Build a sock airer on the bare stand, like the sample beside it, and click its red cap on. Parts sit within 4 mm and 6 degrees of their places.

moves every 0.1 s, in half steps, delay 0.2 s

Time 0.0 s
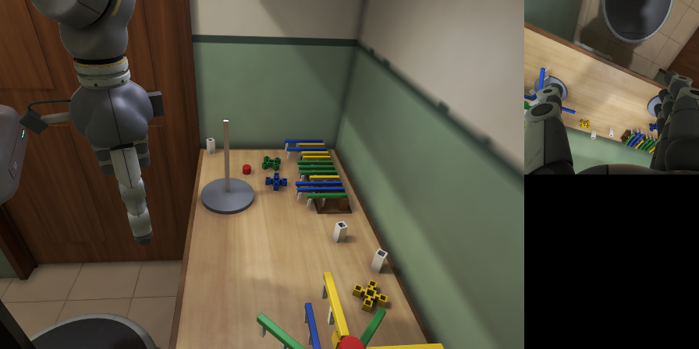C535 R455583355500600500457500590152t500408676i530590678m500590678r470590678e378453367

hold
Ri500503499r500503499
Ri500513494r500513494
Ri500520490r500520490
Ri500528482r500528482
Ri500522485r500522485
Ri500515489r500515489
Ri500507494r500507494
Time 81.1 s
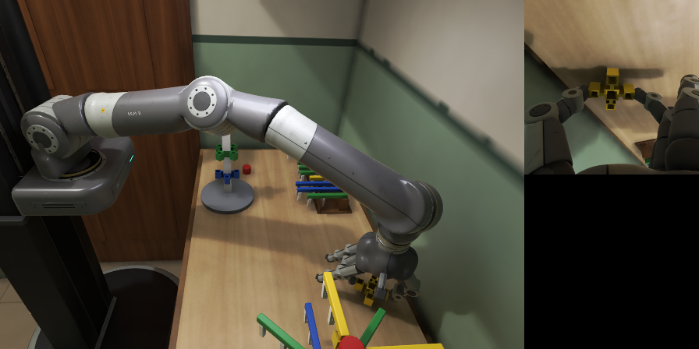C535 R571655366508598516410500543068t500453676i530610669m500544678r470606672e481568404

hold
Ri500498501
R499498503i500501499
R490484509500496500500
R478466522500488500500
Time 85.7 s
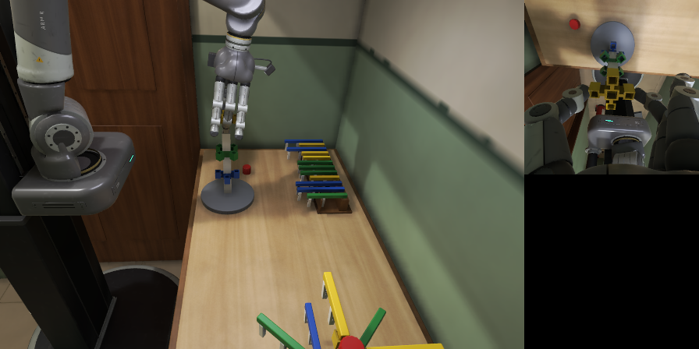C535 R482597456483598498511500401068t500453676i530603674m500544678r470604673e404498430

hold
R500504500
hold
hold
Rt500507499i500504498m500487498r500503498
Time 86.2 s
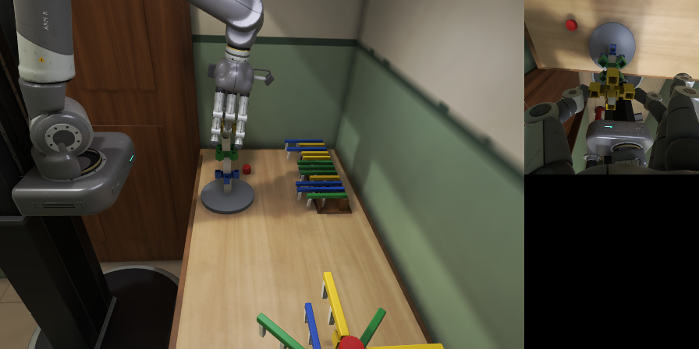C535 R482603455483599498511500401068t500453676i530603674m500544678r470604673e406498430

Rt500503500i500502499m500496500r500501499
Rt500499500i500499500m500501500r500501500
Rt500498500i500498501m500502500
Rt500497500m500503500r500502499
Rt500496500m500504500
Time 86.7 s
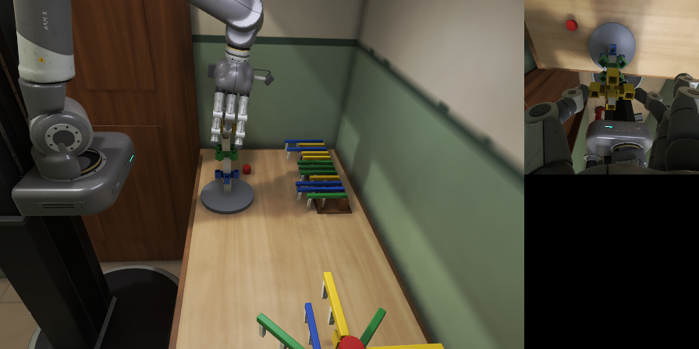C535 R482603456483599498511500401070t500452676i530603673m500546678r470603674e405498430

Rt500492500i500511493m500507500r500510493
Rt500494500i500514491r500510493
Ri500515489r500515488
Ri500511491m500501500r500510492
Ri500509492r500510492
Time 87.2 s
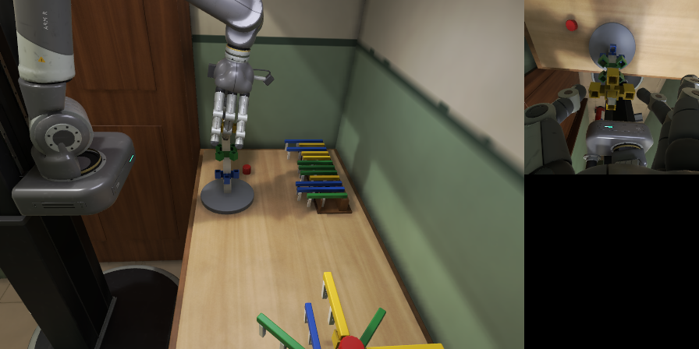C535 R482603455483599498511500401084t500446676i530613667m500553678r470612667e405498430

Ri500509492
R500496500i500509492r500504497
R503482501i500507494
R504466501
R506460500r500501499
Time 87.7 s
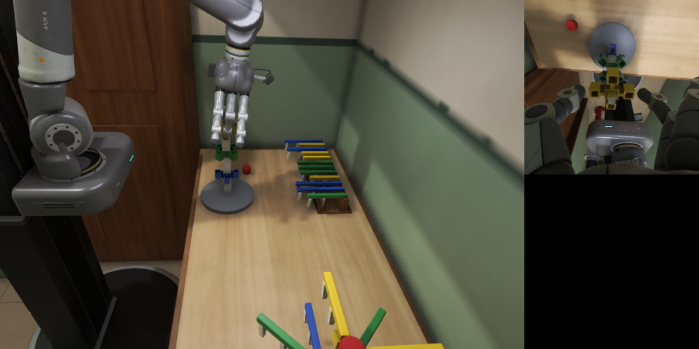C535 R482602456483599498511500401085t500445676i530621660m500553678r470624658e405498430

R506464500
R504478501
Rr500502498
hold
R500500500
